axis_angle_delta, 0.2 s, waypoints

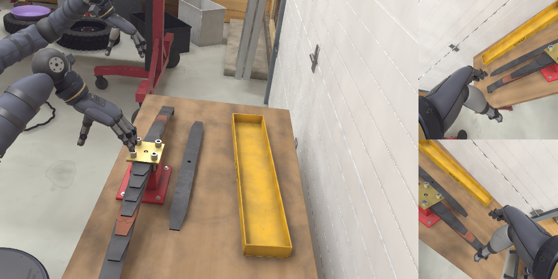R 549 -259 327, 0 0 -100, 100 0 0, 96, tips 15 -12 123, 21 106 124, 4 106 125, -13 107 122, -28 104 102. L 560 300 331, 0 0 -100, -100 0 0, 96, tips 15 12 123, 21 -106 124, 4 -106 125, -13 -107 122, -28 -104 102. Base. Camera 653 -1128 892, 14 84 -53, 99 -11 8

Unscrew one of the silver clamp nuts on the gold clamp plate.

stay
